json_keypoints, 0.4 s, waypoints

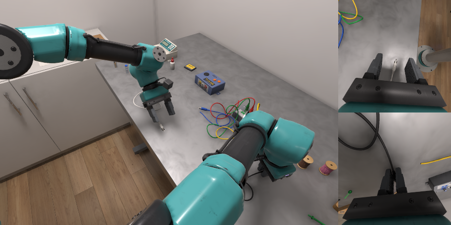R 876 -216 24, 18 2 -98, 40 91 9, 10. L 746 134 67, -8 -70 -71, -99 11 0, 56. Camera 466 -251 567, 44 55 -72, 78 -63 0
{"right": {"points": [853.9, -219.0, 141.5, 869.8, -229.9, 22.2, 881.6, -202.8, 25.0]}, "left": {"points": [756.1, 217.4, 151.8, 708.7, 137.7, 66.7, 784.1, 129.4, 66.4]}}

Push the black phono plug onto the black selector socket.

{"right": {"points": [847.8, -236.2, 162.1, 874.7, -219.9, 45.9, 885.6, -204.4, 52.3]}, "left": {"points": [814.1, 208.0, 185.6, 805.6, 122.1, 98.4, 856.6, 131.8, 99.3]}}
